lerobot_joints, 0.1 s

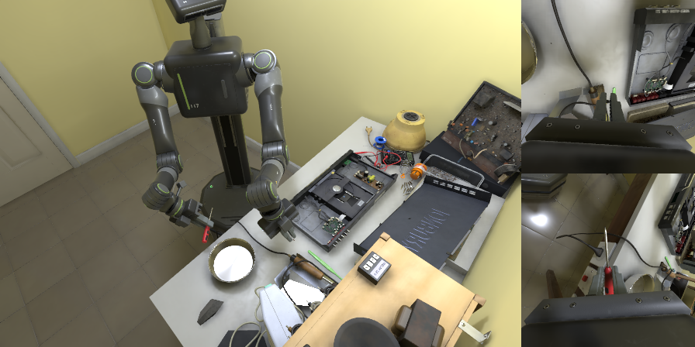R joints 39 -5 79 36 -103 29, 584 -2 43, 1 60 -80, 7 79 60, 14. L joints 54 9 64 -10 -114 35, 671 280 90, 6 35 -94, -58 78 25, 6. Torso joints 614. Camera 1127 253 846, -70 -6 -72, 0 100 -9
{"right_j1.pos": 38.6, "right_j2.pos": -5.2, "right_j3.pos": 79.2, "right_j4.pos": 36.0, "right_j5.pos": -103.3, "right_j6.pos": 28.9, "right_grip.pos": 13, "left_j1.pos": 53.7, "left_j2.pos": 9.0, "left_j3.pos": 63.9, "left_j4.pos": -10.4, "left_j5.pos": -113.9, "left_j6.pos": 35.0, "left_grip.pos": 6, "t1.pos": 613.6}

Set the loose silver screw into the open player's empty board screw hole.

{"right_j1.pos": 38.6, "right_j2.pos": -5.1, "right_j3.pos": 79.2, "right_j4.pos": 36.0, "right_j5.pos": -103.3, "right_j6.pos": 28.9, "right_grip.pos": 1, "left_j1.pos": 57.1, "left_j2.pos": 7.6, "left_j3.pos": 57.1, "left_j4.pos": -18.5, "left_j5.pos": -114.1, "left_j6.pos": 15.3, "left_grip.pos": 6, "t1.pos": 613.6}
